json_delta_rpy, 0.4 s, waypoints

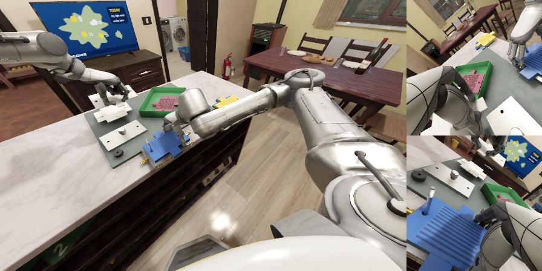R 545 -38 46, -1 4 -100, 92 40 0, 97, tips 9 -6 133, 27 107 135, 7 107 135, -10 108 131. L 705 148 156, 4 -2 -100, -38 92 -3, 10, tips 17 -33 123, 18 -69 124, 7 -49 68, -11 -46 60. Base. Head -19 46. Camera 132 -25 465, 66 -22 -72, -32 -95 0

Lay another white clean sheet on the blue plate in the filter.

{"right": {"position": {"x": 0.7, "y": 0.4, "z": 63.5}, "rotation": {"roll": 0.0, "pitch": 0.1, "yaw": 0.0}, "grip": 1.00, "thumb": {"thumb_x": -1.2, "thumb_y": -6.0, "thumb_z": -0.7}, "index": {"index_x": -1.2, "index_y": 8.0, "index_z": -1.0}, "middle": {"middle_x": 0.0, "middle_y": 7.5, "middle_z": 0.1}, "ring": {"ring_x": -1.0, "ring_y": 7.7, "ring_z": -0.9}}, "left": {"position": {"x": -52.9, "y": -40.6, "z": -0.1}, "rotation": {"roll": 0.0, "pitch": 0.1, "yaw": 0.5}, "grip": 0.00, "thumb": {"thumb_x": 1.0, "thumb_y": -16.0, "thumb_z": -6.0}, "index": {"index_x": 3.0, "index_y": 16.0, "index_z": -8.0}, "middle": {"middle_x": 0.0, "middle_y": 0.4, "middle_z": -0.3}, "ring": {"ring_x": 0.0, "ring_y": 0.4, "ring_z": 0.2}}, "base": {"forward": 0.0, "left": -0.2, "turn_left": 0.0}, "head": {"pan": 0.1, "tilt": 0.0}}
